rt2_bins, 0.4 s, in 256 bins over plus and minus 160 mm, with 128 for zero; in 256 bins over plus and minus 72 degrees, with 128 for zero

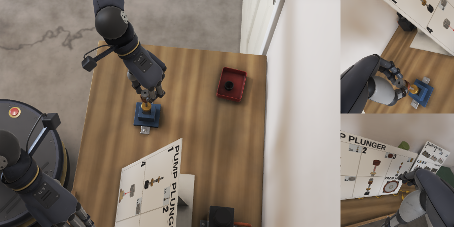R 622 -8 312, 0 0 -100, 100 0 0, 96, tips 15 -12 123, 21 106 124, 4 106 125, -13 107 122, -28 104 102. L 511 343 145, -1 0 -100, -100 -2 1, 15, tips 22 -32 124, 23 -65 125, 5 -59 124, -10 -41 57, -22 -41 52. Base. Camera 927 -73 1360, -25 31 -92, 77 64 1

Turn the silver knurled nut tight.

0 128 128 128 128 128 128 0 128 128 128 128 128 128 128 128 128 128 128 128 128 128 128 128 127 128 129 128 196 210 126 129 128 129 128 128 128 126 129 128 128 130 129 129 129 128 128 128
